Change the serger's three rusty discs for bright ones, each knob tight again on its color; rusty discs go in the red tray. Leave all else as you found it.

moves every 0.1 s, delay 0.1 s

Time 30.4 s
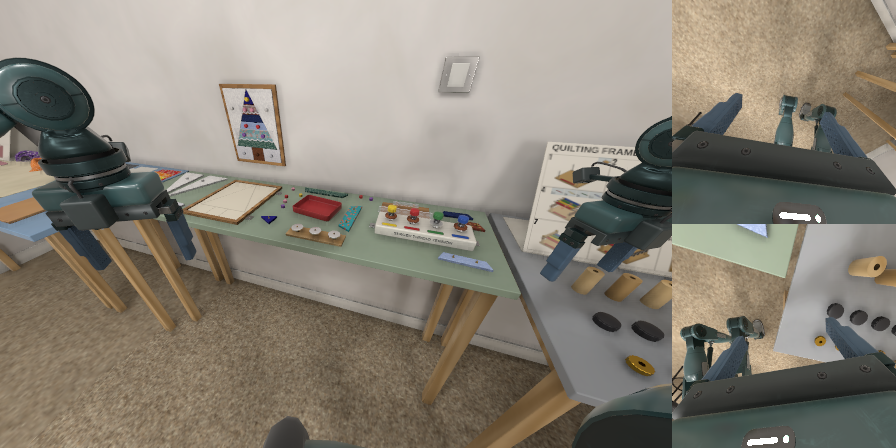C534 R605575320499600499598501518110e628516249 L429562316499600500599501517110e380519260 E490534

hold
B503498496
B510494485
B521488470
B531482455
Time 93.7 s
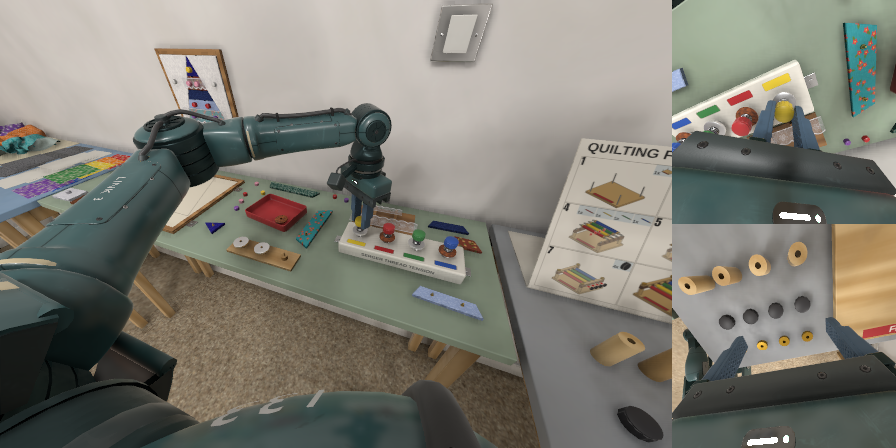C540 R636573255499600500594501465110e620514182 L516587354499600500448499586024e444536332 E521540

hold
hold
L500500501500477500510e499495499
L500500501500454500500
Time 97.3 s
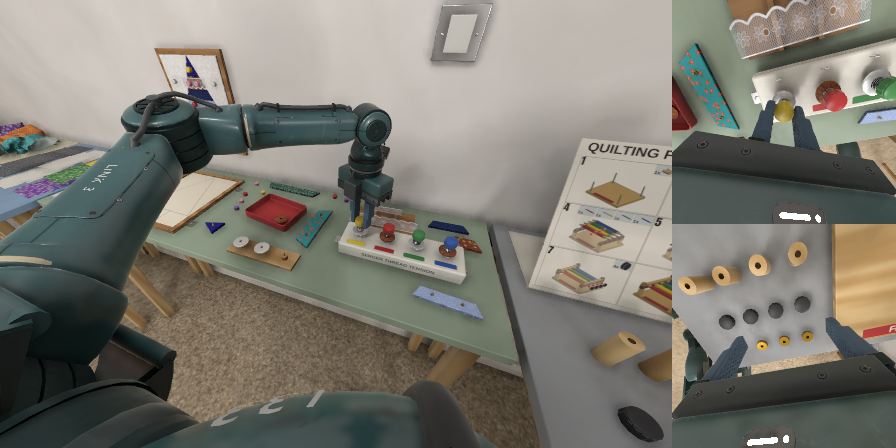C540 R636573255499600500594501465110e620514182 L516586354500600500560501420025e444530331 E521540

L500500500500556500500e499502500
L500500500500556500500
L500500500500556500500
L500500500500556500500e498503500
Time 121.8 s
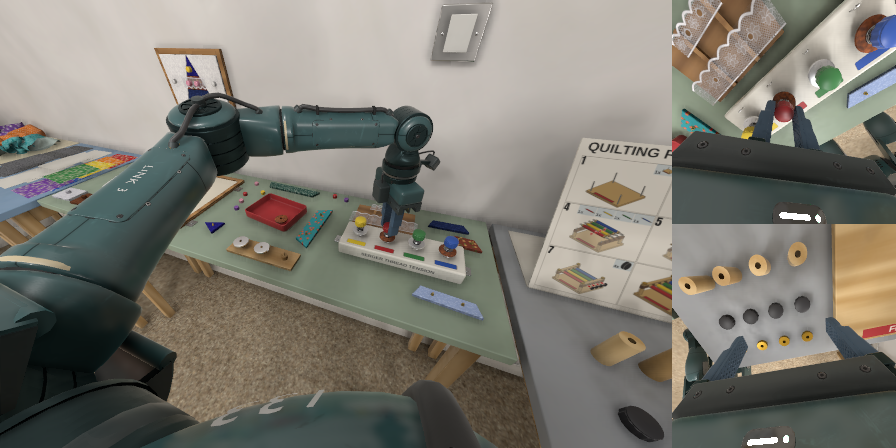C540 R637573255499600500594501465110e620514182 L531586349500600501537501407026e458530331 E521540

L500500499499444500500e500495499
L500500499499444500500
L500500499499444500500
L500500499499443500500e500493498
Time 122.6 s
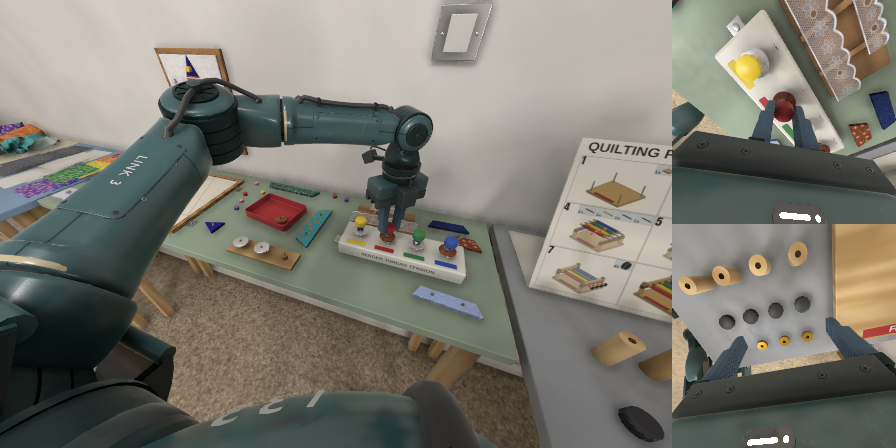C540 R636573255499600500594501465110e620514182 L531586349500600501589500546026e458525330 E521540

L500500499499444500500
L500500499499444500500e502492498
L500500499499447501500
L500500499499467501500
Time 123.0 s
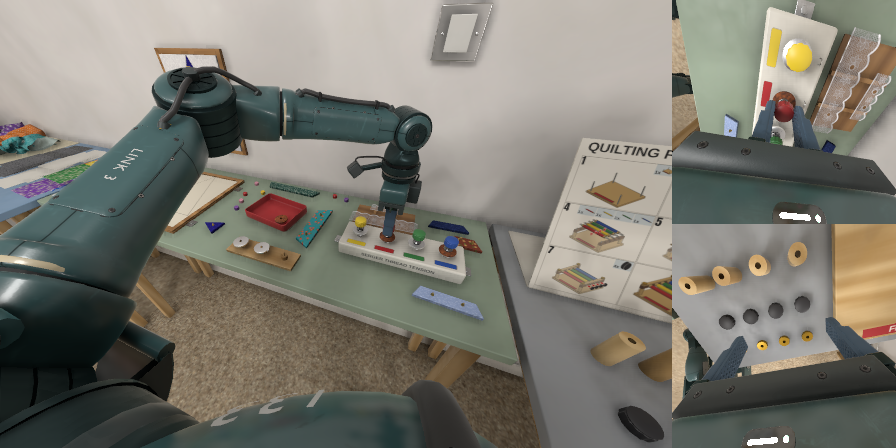C540 R637573255499600500594501465110e620514182 L531586349500600501526499597025e459522329 E521540

L500500499499488500500
hold
hold
L500500499500524500510
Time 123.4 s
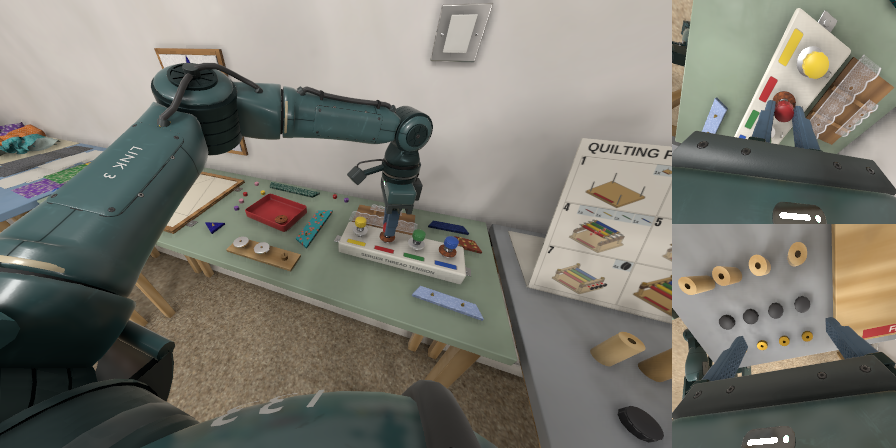C540 R636573255499600500594501465110e620514182 L531586349500600501506499600025e459521329 E521540

L500500499500547500509
L500500500500557500500e499507502
L500500501500556500500
L500500501500556500500
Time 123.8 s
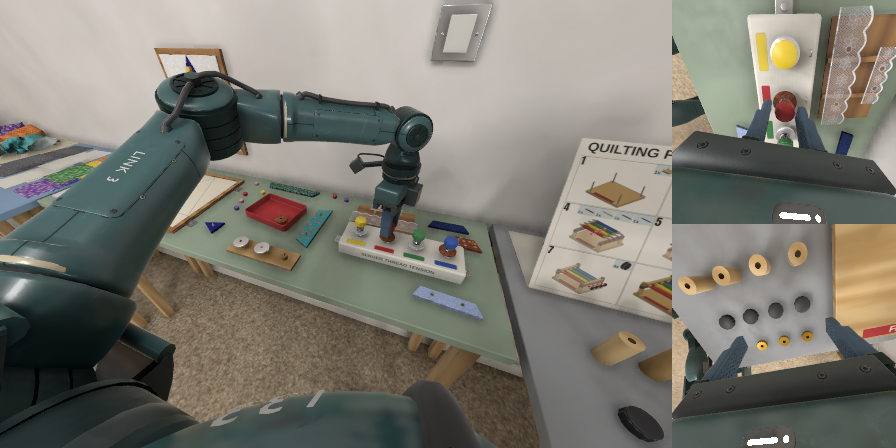C540 R636573255499600500594501465110e620514182 L531586348500600501565500576034e459523329 E521540

L500500501500557500500e499507502
L500500501500557499500
L500500500500556500500e499504501
L500500500500556500500
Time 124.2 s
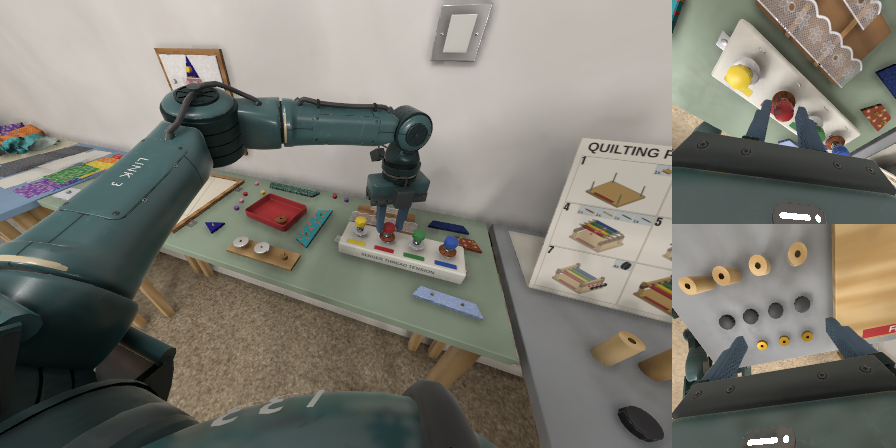C540 R636573255499600500594501465110e620514182 L531586349500600500600500503034e458526330 E521540

L500499500500556500500
L500500500500556500500e499505501
L500501500500556500500
L500500500500557499500
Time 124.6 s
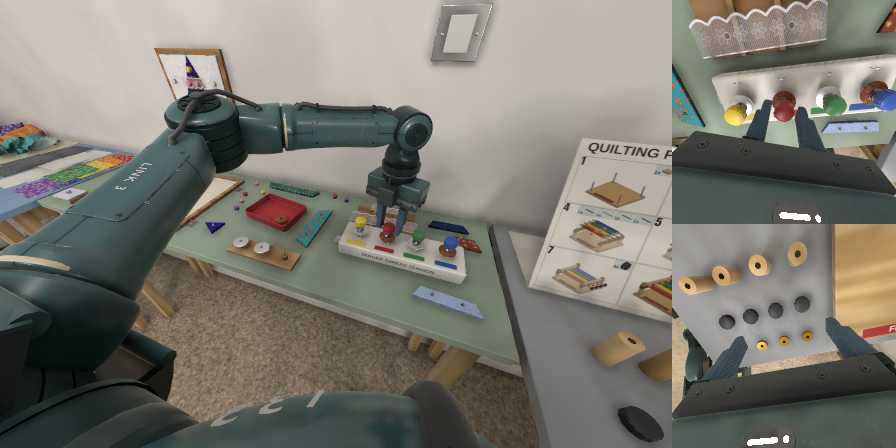C540 R637573255499600500594501465110e620514182 L531586349500600500570500428034e458529331 E521540

L500500500500557499500e499505501
L500500500501556500500
L500500500501556500500e500501500
L500500500500556500500
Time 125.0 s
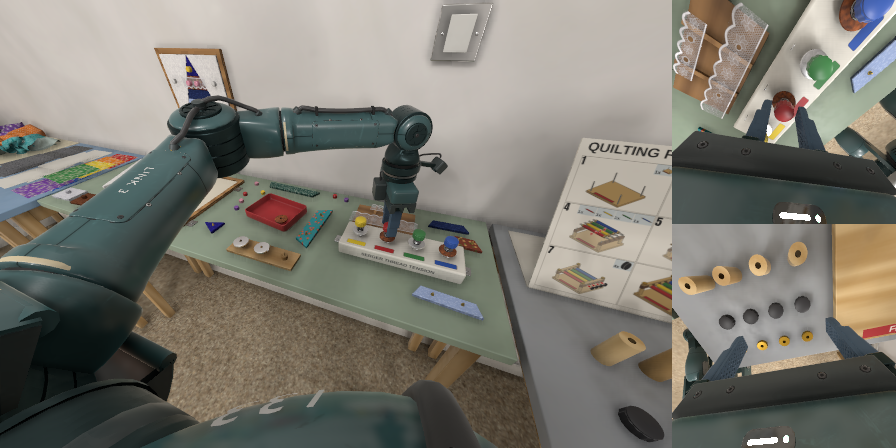C540 R636573255499600500594501465110e620514182 L531586349500600500493500400034e458531331 E521540

L500500500500557500500
L500500500501557500500e501505501
L500500500501556500500
L500500500500556499500e498501500
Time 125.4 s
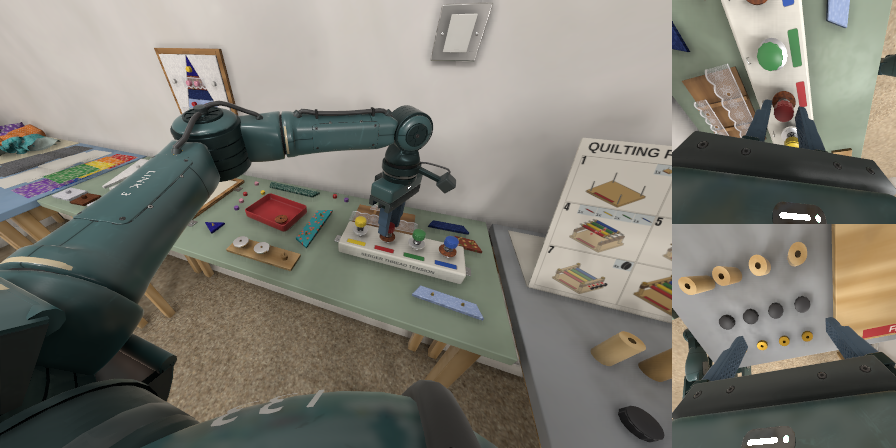C540 R636573255499600500594501465110e620514182 L531586349500600501421500438034e458532332 E521540

L500500500500557500500
L500500500500557500500
L501500500500549500481
L500500500500510500500e499499500
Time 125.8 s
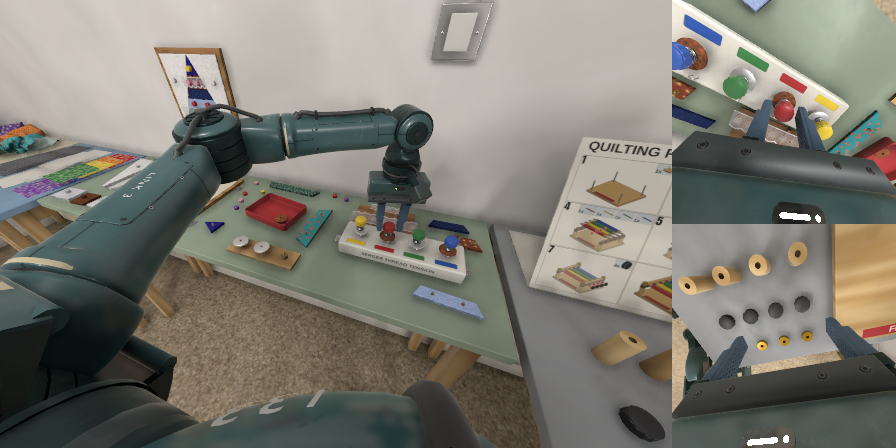C540 R636573255499600500594501465110e620514182 L531586349500600500401500516034e458534332 E521540

L500500500500468500500
L500500500500447500500
L500500500500443500500e498495499
L500500500500444500500
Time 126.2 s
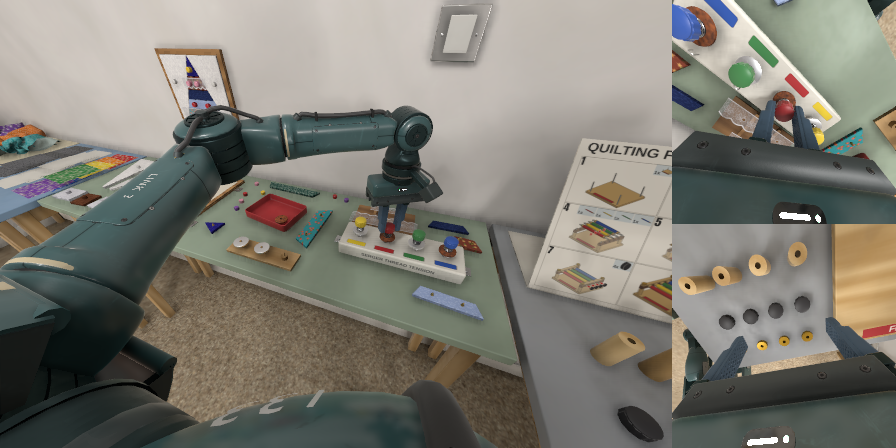C540 R637573255499600500594501465110e620514182 L531586349500600500404500472025e458534332 E521540

L500500500500444500500
L500500500500444500500e499495499
L500500500499444500500
L500500500499444500500
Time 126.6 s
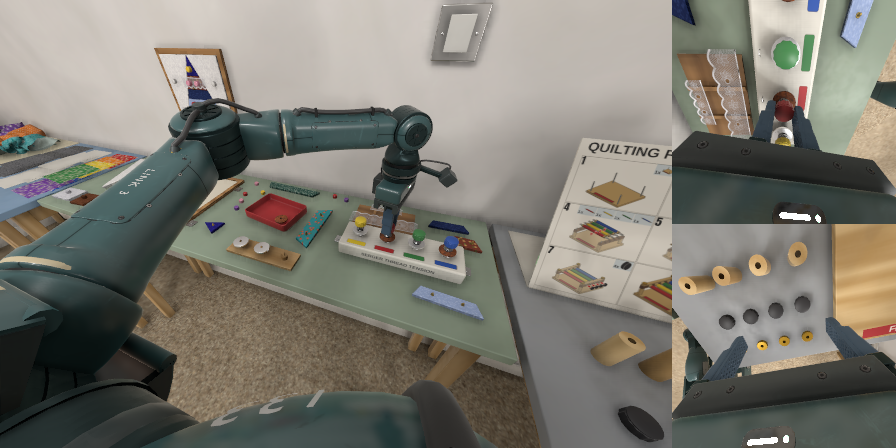C540 R636573255499600500594501465110e620514182 L531586349500600501456501410025e458532331 E521540

L500500500499444500500e501494499
L500500500499443500500
L500500500499443501500
L500500500499443501500
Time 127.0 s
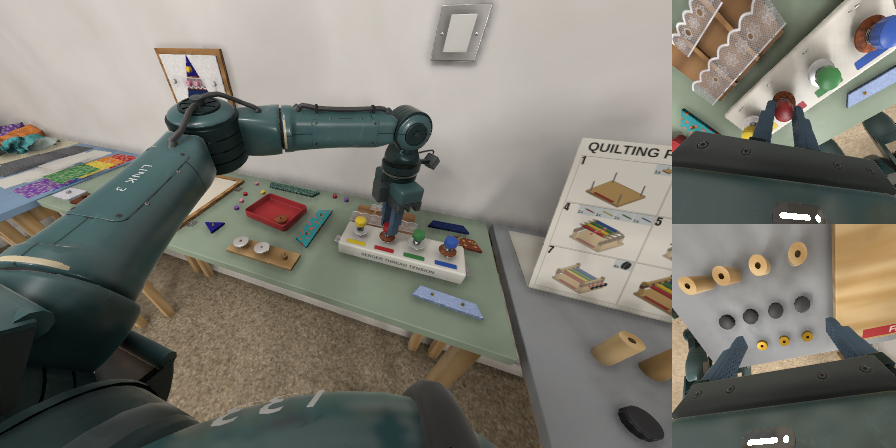C540 R636573255499600500594501465110e620514182 L531586349500600500537500407025e458529331 E521540

L500500500500443500500e501494499
L500500500500444500500
L500500500500444500500
L500500500500444500500e501492498
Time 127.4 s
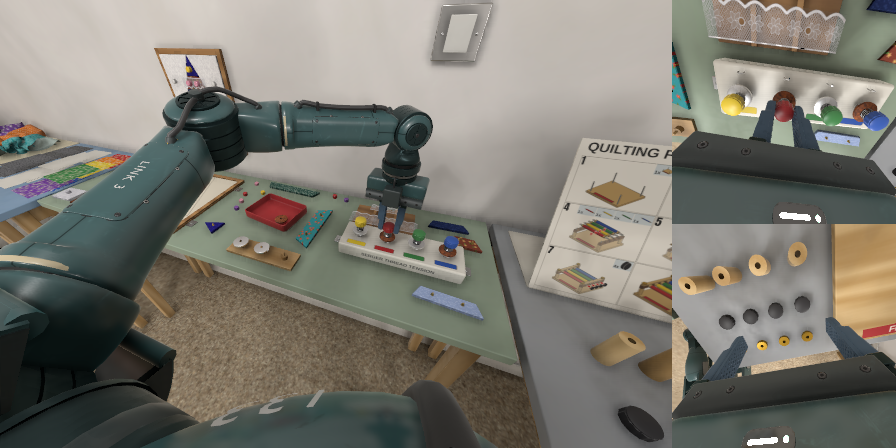C540 R637573255499600500594501465110e620514182 L531586349500600500594500465025e458528331 E521540

L500500500499444500500
L500500500499444500500
L500500499499443501500e502493498
L500500499499443501500
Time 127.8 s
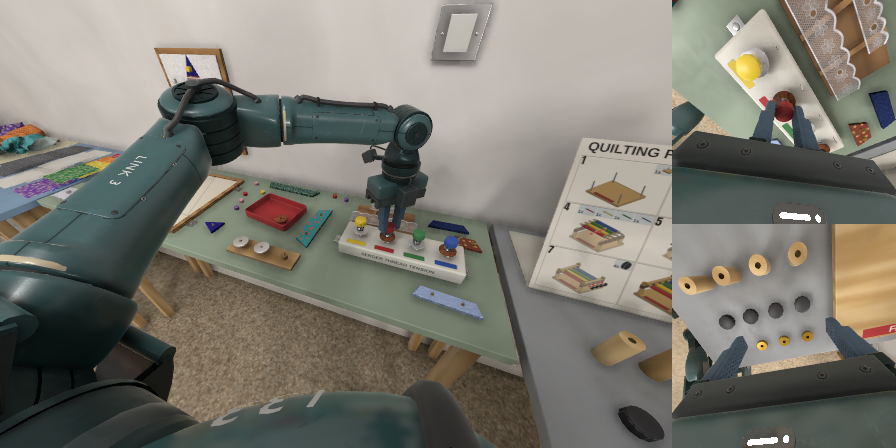C540 R636573255499600500594501465110e620514182 L531586349500600500589499546025e458525330 E521540

L500500499499443501500
L500500499499444501500e502492497
L500500499499448500500
L500500499499466500500
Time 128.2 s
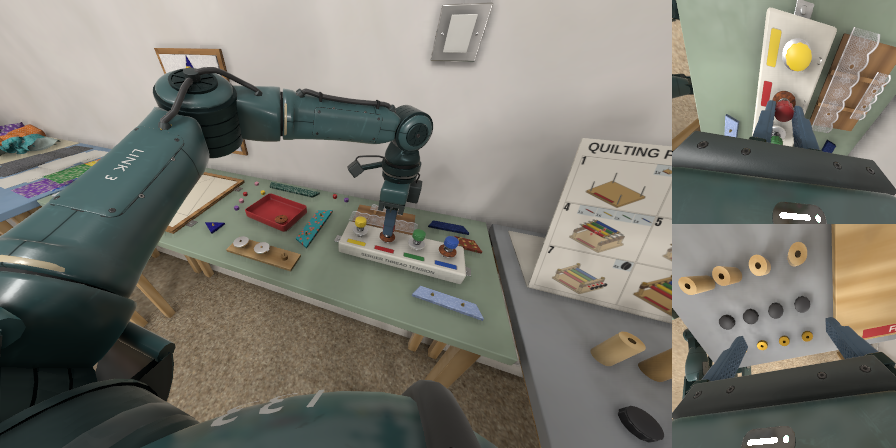C540 R636573255499600500594501465110e620514182 L531586349500600501526499596025e459522329 E521540

hold
hold
hold
L500500499499523500510
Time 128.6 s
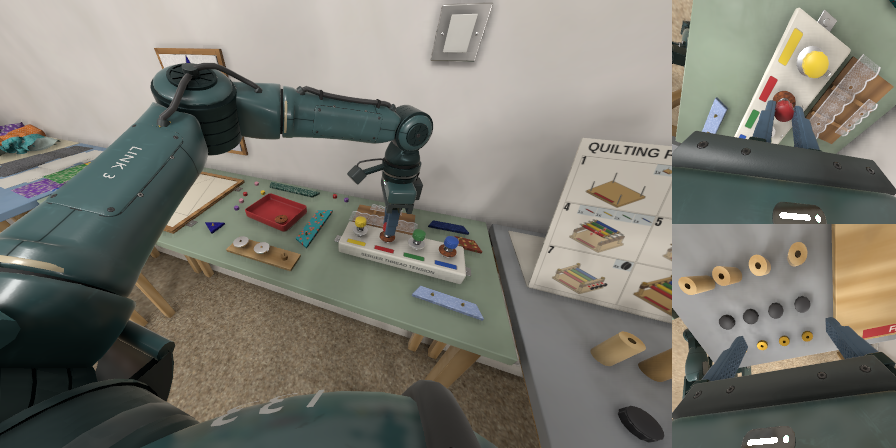C540 R636573255499600500594501465110e620514182 L531586349500600501506499600024e459521329 E521540

L500500499500546500500e499506502
L500500500500556500500
L500500501500557500500
L500500501500556500500e499507502
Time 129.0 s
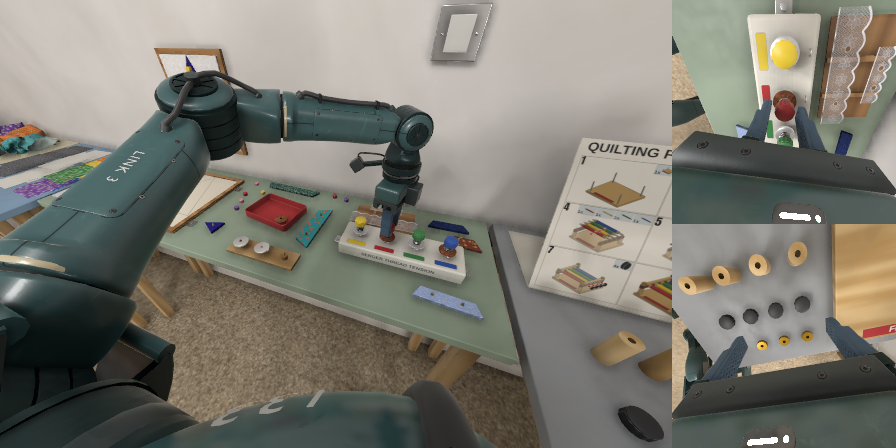C540 R636573255499600500594501465110e620514182 L531586349500600501565499576035e459523329 E521540

L500500500500557500500
L500500500500557500500e499505501
L500500500500556500500
L500500500500556500500
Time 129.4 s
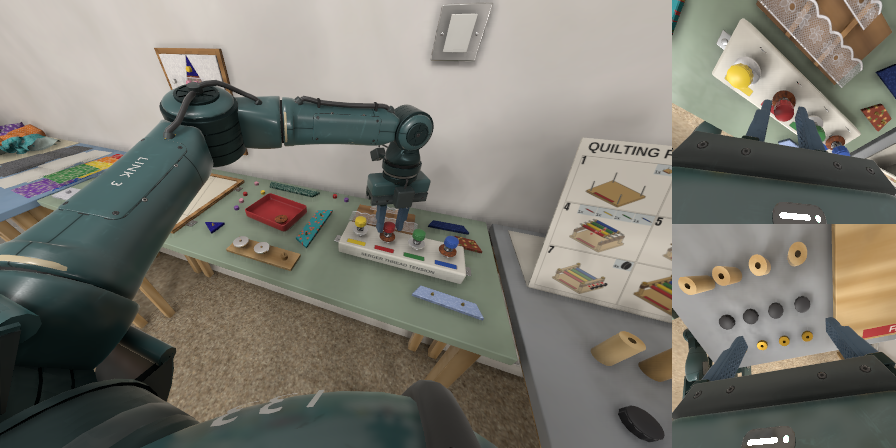C540 R636573255499600500594501465110e620514182 L531586349500600500600500503035e458526330 E521540

L500500500500557500500e499505501
L500500500500557500500
L500500500500556500500
L500500500500556500500e499505501
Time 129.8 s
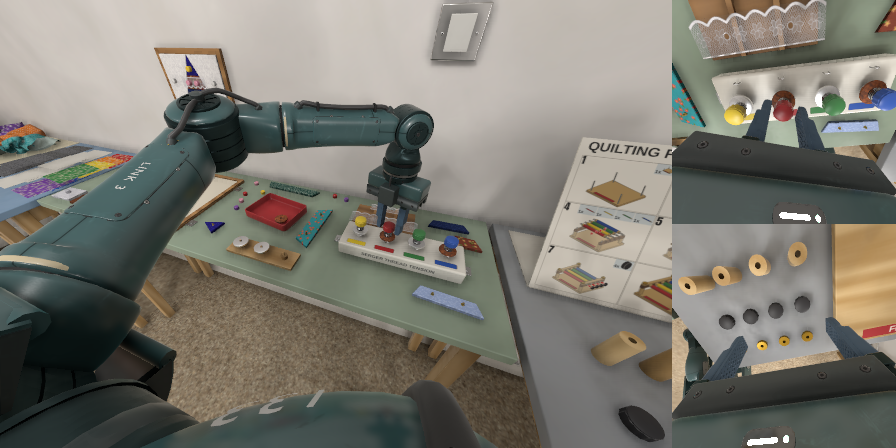C540 R636573255499600500594501465110e620514182 L531586349500600500569500428035e458528331 E521540

L500500501500557499500
L500500500500557499500e500503501
L499501500501557500500
L500500500501556500500
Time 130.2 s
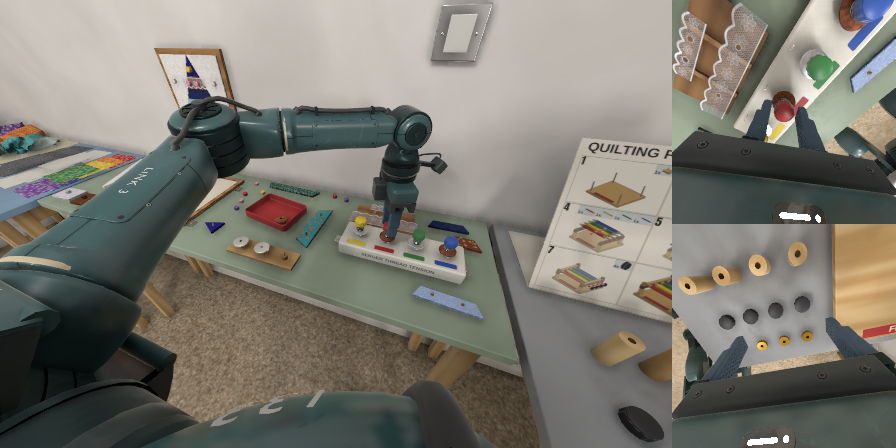C540 R637573255499600500594501465110e620514182 L531586349500600500493500400035e458531331 E521540

L500500500500556500500e499502500
L500500500500557500500
L500500500501556500500
L500500500500556500500e499503500
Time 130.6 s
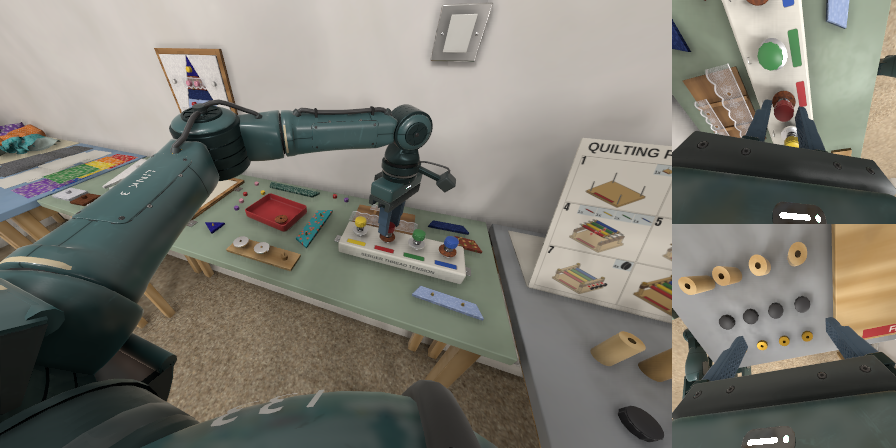C540 R636573255499600500594501465110e620514182 L531586349500600500421500438035e458532332 E521540

L500500500500556500500
L501500500500556500500
L500500500500549500481e499502500
L500500500500511499500
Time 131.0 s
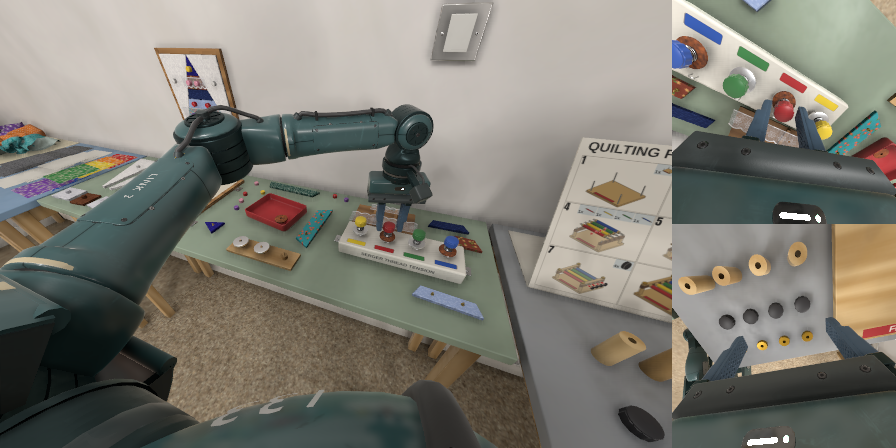C540 R636573255499600500594501465110e620514182 L531586349499600500401499516034e458534332 E521540

L500500500500469500500
L500500500500448500500e501497500
L500500500500443500500
L500500500500444500500e499494499
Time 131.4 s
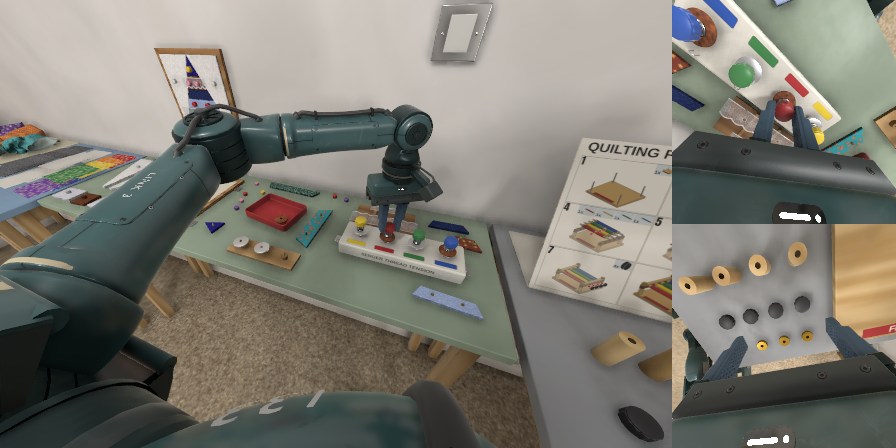C540 R637573255499600500594501465110e620514182 L531586349500600500404500473024e458534332 E521540

L500500500500444500500
L500500500499444500500
L500500500499443500500e500495499
L500500500499443500500
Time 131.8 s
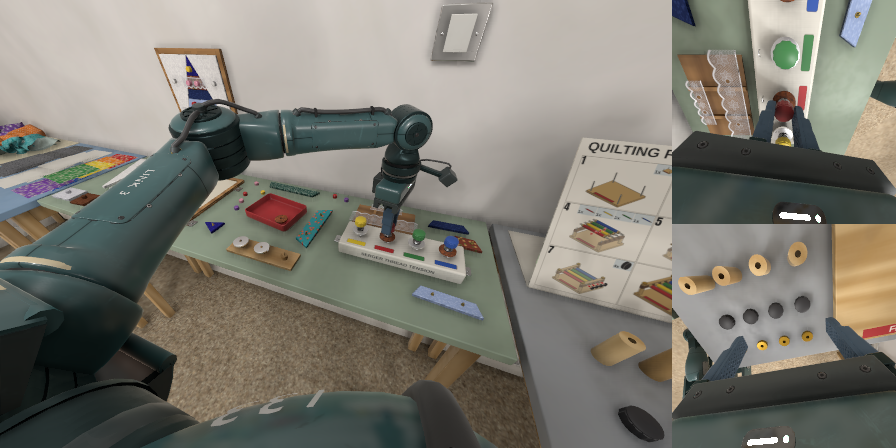C540 R636573255499600500594501465110e620514182 L531586349500600500455501410024e458532331 E521540

L500500500499444500500
L500500500499444500500
L500500500499443500500e501494499
L500500500499443500500
